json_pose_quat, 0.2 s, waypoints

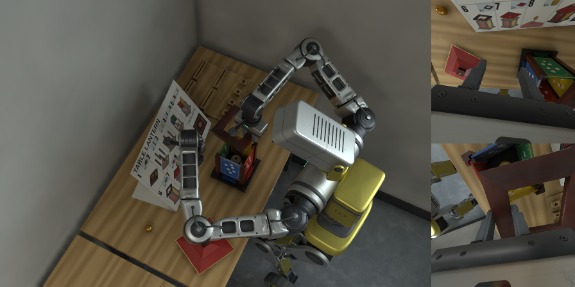R 354 -5 231, 0 -1 -100, 100 -3 0, 30. L 450 220 238, 0 0 -100, 0 -100 0, 60. Base. Camera -67 761 1856, 28 -36 -89, -81 -59 -1
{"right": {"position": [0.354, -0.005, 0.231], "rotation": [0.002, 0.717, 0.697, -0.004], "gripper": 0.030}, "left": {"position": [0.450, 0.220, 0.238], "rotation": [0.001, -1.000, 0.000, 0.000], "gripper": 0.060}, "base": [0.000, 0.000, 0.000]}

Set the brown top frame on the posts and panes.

{"right": {"position": [0.355, 0.020, 0.218], "rotation": [0.002, 0.653, 0.757, 0.000], "gripper": 0.000}}
